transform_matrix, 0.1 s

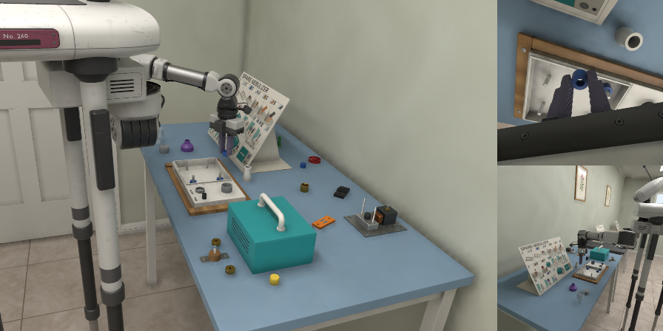R 594 143 930, 1 0 -100, 35 -94 0, 20. Base. Camera -89 -1033 1490, 50 76 -41, 85 -53 7
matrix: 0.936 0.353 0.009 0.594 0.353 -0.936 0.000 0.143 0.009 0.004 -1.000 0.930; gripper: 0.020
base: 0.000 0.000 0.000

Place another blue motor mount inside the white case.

matrix: 0.940 0.342 0.003 0.568 0.342 -0.940 0.008 0.182 0.005 -0.007 -1.000 0.919; gripper: 0.000
